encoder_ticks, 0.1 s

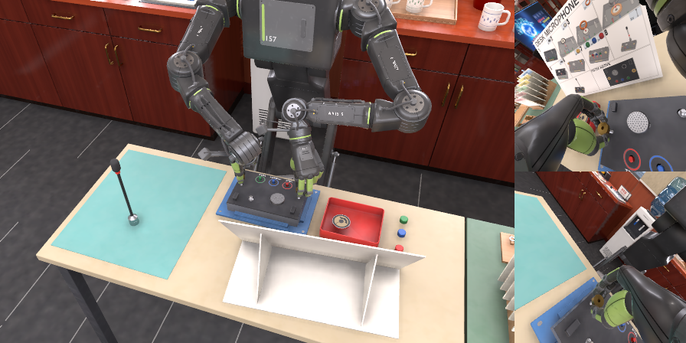R joints 76 2 -97 58 103 -107 -146, 431 -36 883, 0 0 -100, -91 -41 0, 17, tips 15 30 124, 24 60 125, 6 63 125, -10 43 56, -22 42 51. L joints 62 35 -90 118 30 -105 115, 427 145 884, 0 0 -100, -82 -58 0, 16, tips 15 -30 124, 25 -62 126, 6 -62 125, -10 -43 56, -22 -42 51. Torso joints 472. Base. Camera 1280 328 1789, -68 -25 -69, -32 95 -2
2917,2069,940,2705,3216,830,392,17,15,30,124,24,60,125,6,63,125,-10,43,56,-22,42,51,2759,2445,1027,3390,2387,858,3361,16,15,-30,124,25,-62,126,6,-62,125,-10,-43,56,-22,-42,51,472,0,0,2048

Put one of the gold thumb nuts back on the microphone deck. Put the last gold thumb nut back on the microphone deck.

2911,2059,933,2690,3209,826,374,2,16,40,122,23,55,123,6,57,123,-10,42,56,-22,42,51,2752,2438,1024,3379,2378,865,3362,2,17,-43,121,23,-54,124,6,-57,123,-11,-43,56,-22,-42,50,472,0,0,2048
